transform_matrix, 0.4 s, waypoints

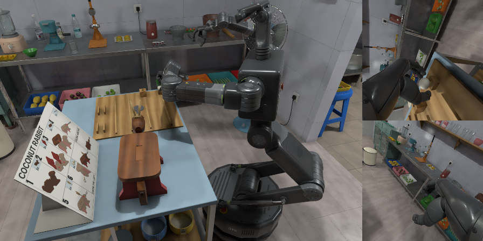R 487 -410 265, 34 6 -94, 88 -39 29, 58, tips 15 10 124, 23 83 125, 7 83 125, -10 40 66, -22 39 59. L 618 -104 53, 46 20 -87, -41 91 0, 43, tips 15 -18 124, 23 -76 125, 6 -76 125, -10 -40 66, -21 -39 60. Base. Camera -36 1090 772, 32 -74 -59, -92 -39 -1
right matrix: 0.345 0.876 0.337 0.487 0.921 -0.385 0.058 -0.410 0.180 0.290 -0.940 0.265; gripper: 0.058; thumb: 0.015 0.010 0.124; index: 0.023 0.083 0.125; middle: 0.007 0.083 0.125; ring: -0.010 0.040 0.066; little: -0.022 0.039 0.059
left matrix: -0.791 -0.409 0.455 0.618 -0.355 0.913 0.203 -0.104 -0.499 -0.001 -0.867 0.053; gripper: 0.043; thumb: 0.015 -0.018 0.124; index: 0.023 -0.076 0.125; middle: 0.006 -0.076 0.125; ring: -0.010 -0.040 0.066; little: -0.021 -0.039 0.060
base: 0.000 0.000 0.000

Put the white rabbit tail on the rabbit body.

right matrix: 0.345 0.876 0.337 0.487 0.921 -0.385 0.058 -0.410 0.181 0.291 -0.940 0.265; thumb: 0.016 0.010 0.124; middle: 0.007 0.082 0.125
left matrix: -0.790 -0.409 0.456 0.619 -0.355 0.913 0.202 -0.104 -0.499 -0.002 -0.867 0.054; gripper: 0.034; thumb: 0.015 -0.023 0.124; index: 0.023 -0.071 0.125; middle: 0.006 -0.072 0.125; ring: -0.010 -0.040 0.067; little: -0.021 -0.039 0.059
